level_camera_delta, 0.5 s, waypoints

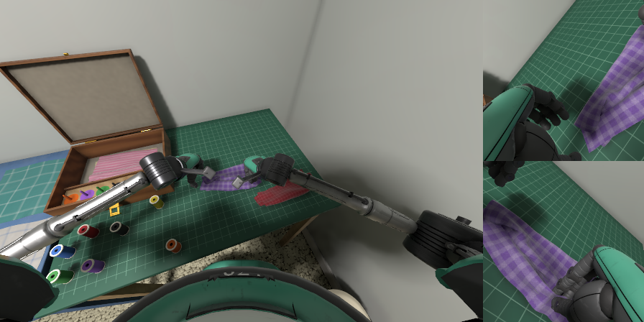R 33 510 314, -3 100 1, -38 -2 92, 0, tips 15 38 125, 21 52 126, 4 50 125, -12 47 122, -28 49 109. L -154 477 300, 0 100 1, -7 1 -100, 45, tips 15 -17 124, 21 -77 125, 4 -77 125, -12 -77 121, -28 -79 109. Base. Head 0 48. Camera 549, 0 79 61, 100 0 0

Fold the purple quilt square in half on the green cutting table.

R501500493500499500500t501511497i500494497m500499499r500500500l500500500 L501504497500500500499t500500500i500500500m500500500r500500500l500500500
